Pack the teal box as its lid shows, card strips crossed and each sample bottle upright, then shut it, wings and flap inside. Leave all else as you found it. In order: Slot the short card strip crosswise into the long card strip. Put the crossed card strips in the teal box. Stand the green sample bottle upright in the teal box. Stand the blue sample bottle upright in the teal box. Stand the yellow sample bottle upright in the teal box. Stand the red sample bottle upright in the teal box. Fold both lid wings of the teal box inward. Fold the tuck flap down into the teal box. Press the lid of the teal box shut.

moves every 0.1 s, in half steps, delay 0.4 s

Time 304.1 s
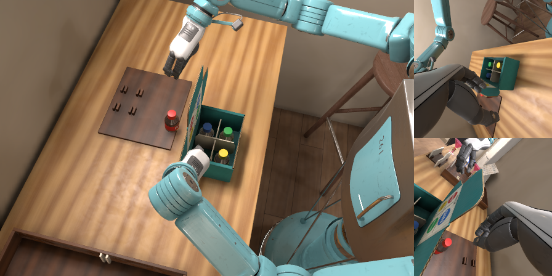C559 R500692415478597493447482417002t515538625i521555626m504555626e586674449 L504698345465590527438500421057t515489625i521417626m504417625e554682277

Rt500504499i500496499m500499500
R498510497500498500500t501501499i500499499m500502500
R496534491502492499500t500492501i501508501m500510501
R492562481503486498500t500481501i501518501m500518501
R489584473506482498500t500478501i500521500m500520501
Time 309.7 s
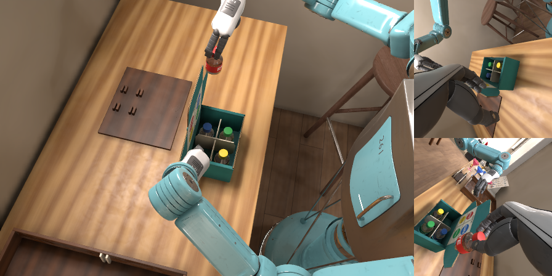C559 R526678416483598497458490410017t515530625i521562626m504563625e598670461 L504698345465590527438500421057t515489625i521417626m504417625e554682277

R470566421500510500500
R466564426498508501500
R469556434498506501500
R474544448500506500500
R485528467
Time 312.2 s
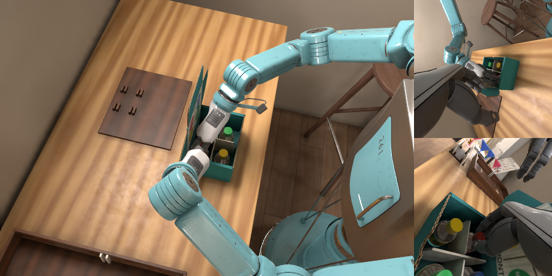C559 R519731380482598499444489418018t515530625i521562626m504563625e597695443 L504698345465590527438500421057t515489625i521417626m504417625e554682277

Rt500496500i500505500
Rt500498500m500502500
Ri500500499
hold
R501500502
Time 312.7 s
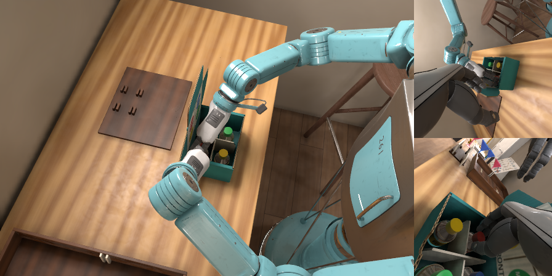C559 R519731380482598499444489418024t515527625i522565626m504566625e597695443 L504698345465590527438500421057t515489625i521417626m504417625e554682277

hold
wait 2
R500476500 L512506507505506504500
R504452502 L523512516508514509500
R523434509 L522522526512520514500
R541430518500498500500t500498499i500502500m500502500 L515530533516522516500
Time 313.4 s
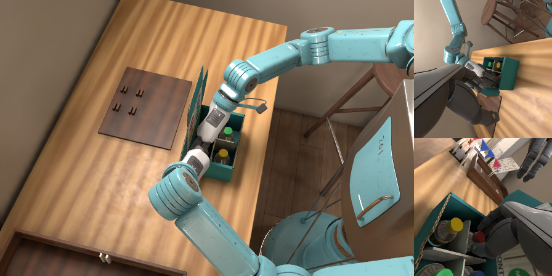C559 R519731380482598499444489418030t515524625i522569625m504569625e597695443 L504698345465590527438500421057t515489625i521417626m504417625e554682277

R551436528501490504500t500492499i500508500m500508500 L505532535515520514500
R549450537504480509500t500487500i500513500m500513500 L498526528510514510500
R540466545505472514500 L497516517506508505500
R532476551506468515500
R524484556506468515500
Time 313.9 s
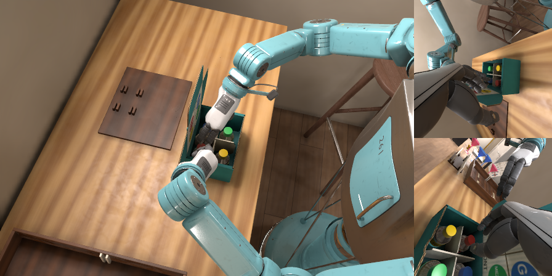C559 R523719382481598499444489418030t515524625i522569625m504570625e597691448 L508702350462584539429500430057t515489625i521417626m504417625e557687277

R519486560504468517500
R515490565504468517500
R512492567506468515500
R508494565507470517500
R503496565507470517500
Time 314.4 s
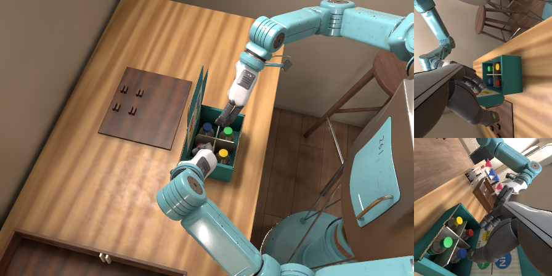C559 R533709396468595497470487406056t515511625i522582625m504582625e608684460 L507706355461580546424500435057t515489625i521417626m504417625e558689279

R499496566506468515500
R494498562506468515500
R486498558507468517500
R480498552507468517500
R472498544506470515500
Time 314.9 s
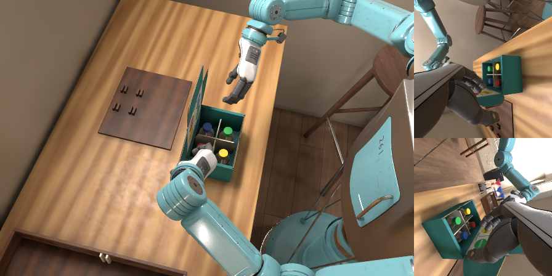C559 R535707413456589491499489401056t515511625i522582625m504582625e617679467 L507706355461580546424500435057t515489625i521417626m504417625e558689279

R465498531506472515500
R466498521505476514500
R473498511504482509500
R483500504
R494500502501498502500
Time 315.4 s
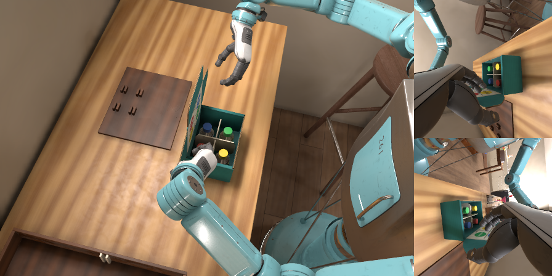C559 R531706425448583481526495403056t515511625i522582625m504582625e615679466 L507706355461580546424500435057t515489625i521417626m504417625e558689279

hold
hold
hold
R489504491 L493502512
R478506481503500501500t500502500 L487504523t500498500i500502500m500502500
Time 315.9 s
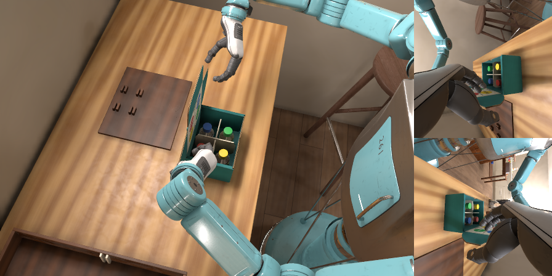C559 R525706428445580476539499408056t515511625i522582625m504582625e607679463 L507706355461580546424500435057t515489625i521417626m504417625e558689279

R474508472i500499500m500498500 L490506531t500496500
R480508467t500501500 L496508534t500498500
R485508464 L503506537t500496500i500503500m500502500
R489506466t500503500i500497500m500497500 L505506533498498501500t500498500m500503500
R495504479500506500500t500502500i500499500m500499500 L505504518498492501500i500501500m500501500
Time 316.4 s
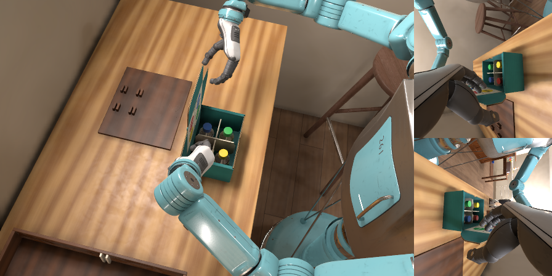C559 R522706425445580477539500408055t515512625i522582625m504582625e605679462 L506706358461580546424500435055t515488625i521418626m504418625e557688281

R502502492498514501500t500506499i499496500m500498499 L505502507500486500500t500494499i500504499m500503499
R508500497498518501500t500504500i500495500m500495500 L508500497501484502500t500496500i500505500m500505500
R512500499498518501500t500504500e530498519 L509500496501482502500t500497500i500503500m500502500
R512500499499518503500t500499500i500496500m500496500 L511500495501480502500t500494499i500504500m500502500e511518470
R513500498499520503500i500496500m500501500 L514500495503478501500t501490498i500506499m500503499e510512464
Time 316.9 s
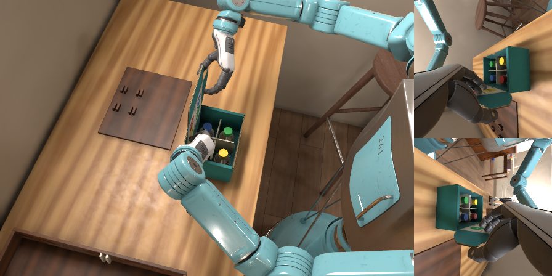C559 R519708418444580479536500407050t515515625i522580625m504579625e602681458 L506708365459580544427500432049t515485625i521421626m504421625e557688287

R513500498499524503500i500496500 L514500495503478501500t501490498e512514468
R515500497499524503500i500496500 L515500497501476502500t501490499i500507499m500507499
R517502496501524502500i500496500 L516502499501476502500t501493499
R517502493500524500500i500496500 L516502499501476502500t501494499i500504499
R518502490498524501500i500496500 L517502500501476502500
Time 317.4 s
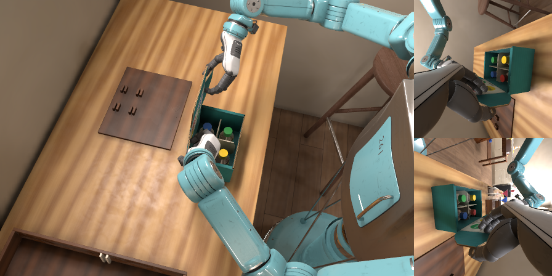C559 R522708418440579489519500402043t515516624i521573625m504577625e609681463 L509708364451579537440500420034t515476623i521429625m504424625e560692281

R517502489499522503500i500496500 L518500502502476503500
R515502487501522504500i500496500 L519500504502478503500
R518502483499520503500i500496500 L521502505501480502500
R520502479499518503500i500496500 L526502509499482503500t500494499i500503500m500507499
R520502476501514504500i500496500 L529502514501484504500
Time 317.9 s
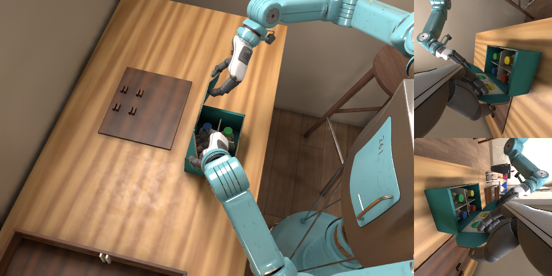C559 R526708417437578502497500400042t514515624i521567625m504578625e618681467 L513708363443578526458500409023t516469622i521435624m505426625e564697277

R519502470501510504500i500496500 L530502519502488506500t501495499i500502500m500503500
R515502468500508507500t501503500i499500500m500499500 L530504523502492506500i500501500m500502500
R506502467501506509500t501507499i500499499m500498499 L522502529503496508500t501496499i500501500e505506511
R499502470503504512500t502512499i500496498m500497499 L514502531502498511500t501493499i500503500m500503500e496496505
R495502479501502509500t502515498i500494498m500496499 L505500521501498509500i500503500m500503500e496494501
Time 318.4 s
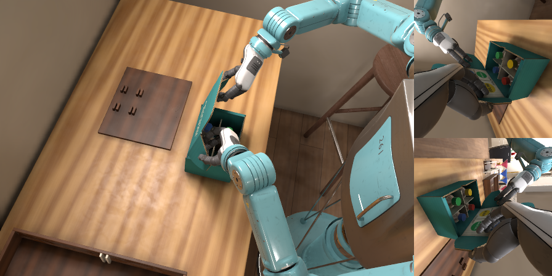C559 R530709413436576513481500402040t514514624i521561625m504578625e623681468 L519708365437576517474500403017t515467622i521438624m505434624e568702277

Lt501493499i500503500m500503500
Rt501511498i500495499m500496500 Lt501494498i500503499m500503499
Rt500505499i500498500 L500502500t500497500i500501500m500502500
Rt500505499i500497500m500497500 Lt500496499i500502500m500502500
Rt500505500 Lt501496499
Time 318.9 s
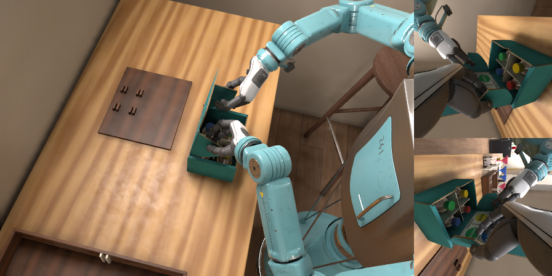C559 R531709406431571516477500403026t515523623i521555623m504574624e623685466 L522708370431571515478500403010t516464622i521441624m505437624e569703280

Rt500508499i500496499m500496500 Lt501494498i500503499m500503499
Ri500496499 Li500503499
Rt500507499i500496500m500496500
Rt500507499i500497500m500497500 Lt501495499
Ri499496500m500497500
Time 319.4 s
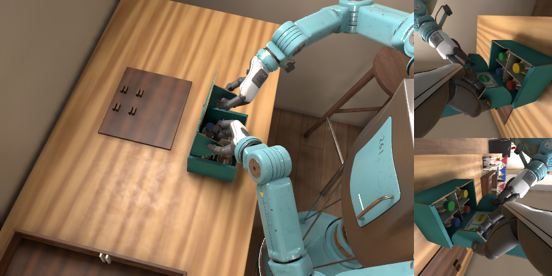C559 R531709406431571516477500403018t516528623i521551623m504570624e623685465 L522709370431571516478500403005t515462622i521443623m505440624e569703279

Rt501507498i499495499m500496499
Rt501508498i499494499 Lt501495499i500502500m500501501
Rt501509498m500497500 Li500503500
Ri500494498 Lt501494498m500502500
Rt501510497i500493497m500498500 Lt501493498i500504499m500502499
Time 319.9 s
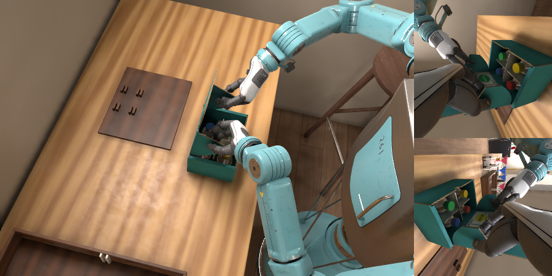C559 R531709406431571516477500403008t516533623i521547623m504564624e623685465 L522709370431571516478500403002t515460622i521445623m505442623e569703279

Rt501511497m500497500
Ri499493497 Lm500501500
Li499504499
R501504497501500502500 L503504501501500502500m500501500
R503506493503500508500 L506506501502500506500t502492498i499505499
R509512492505500514500 L512512499502502513500i500505498m500502500
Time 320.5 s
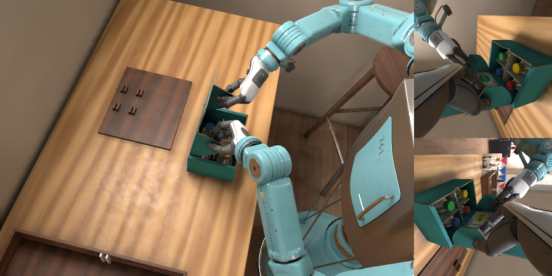C559 R531709406431570516477500403005t516533623i521546624m504560624e623685465 L522708370431571516478500403000t515460622i521445624m505444623e569703279

R514518493506500520500 L517518496505502521500
R519524492505500525500 L520524494506500527500t502491497i500506498
R522528493506500530500 L523530494508500529500
R522532493508500533500 L523534494507500532500
R520534494509500535500 L521536495506500534500
